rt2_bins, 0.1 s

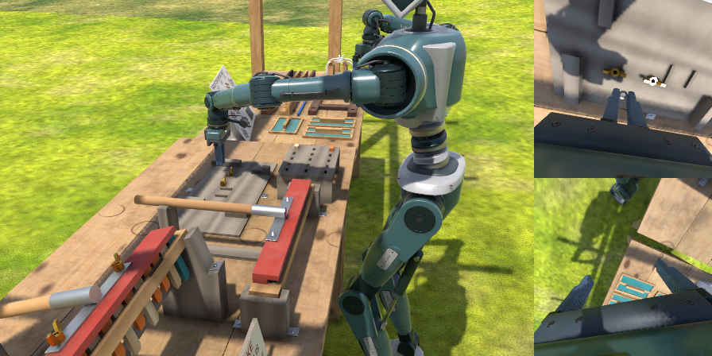R 267 -382 266, -1 0 -100, 64 77 -1, 110. L 607 158 71, 1 0 -100, -25 97 -1, 14. Base. Camera -236 1397 703, 43 -80 -43, -89 -46 -3

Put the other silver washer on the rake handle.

0 128 128 128 128 128 128 0 111 140 135 128 128 128 233 128 128 128
